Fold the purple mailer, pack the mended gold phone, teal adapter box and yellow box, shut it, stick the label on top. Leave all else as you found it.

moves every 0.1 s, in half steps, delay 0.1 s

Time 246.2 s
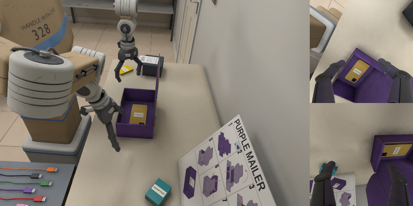C541 R478645378535593511506486599126t500426646i500574647e454555322 L478642457501600499581499558083t500550646i500451647e474548505

hold
hold
hold
hold
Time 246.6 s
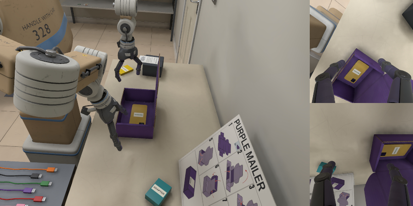C541 R479645379535593511505486599126t500426646i500574647e456555323 L478642458501600500581499559083t500550646i500451647e473548505

R514502483509524508500t500505500i500494500 L494508535499474509500
R529508466517550514500t500512500i500488500 L491518572500448519500
R537512459520562517500t500512500i500489500 L489524592501436523500
R537512457520564517500t500509500i500490500 L489522592501436523500
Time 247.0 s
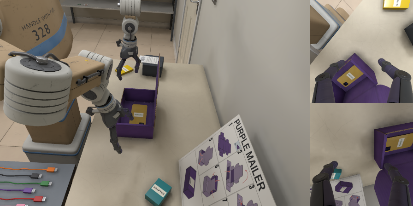C541 R483647374532594511527480594113t500435646i500564647e454556319 L477645466493600499565505576083t500550646i500451647e472551512

R536510455522564518500t500506500i500490500 L486522590503436522500
R536510455522562516500t500505500i500489500 L486520588503436522500
R536510453522560516500t500505500i500490500e483508480 L484520589505436522500
R536510453524560516500t500507500i500496500e484508482 L483520591505436522500
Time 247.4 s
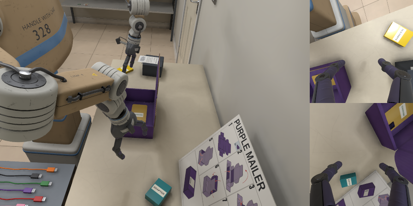C541 R491650364524596513568474568092t500444646i500552647e450559314 L474650485479598493522511597083t500550646i500451647e467556529

R534510454524562516500t500507500i500496500e484510484 L482520590505436522500
R534510454523562514500i500501500 L482520590504436520500
R533510452523562514500t500503500i500487499 L480520590503434518500
R532512450523562514500t500501500i500497500 L480518590503434518500
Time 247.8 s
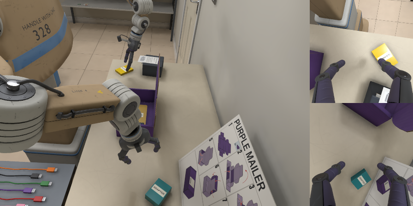C541 R498652355520596519593475527081t500451646i500548647e446561310 L471654503470594484475508596083t500550646i500451647e458560543

R532512450523562514500t500502500 L478518591503434518500e454506546
R532510450525562513500t500502500 L480516584505440515500
R529510451525560513500 L487508552503462510500
R528512449525562513500
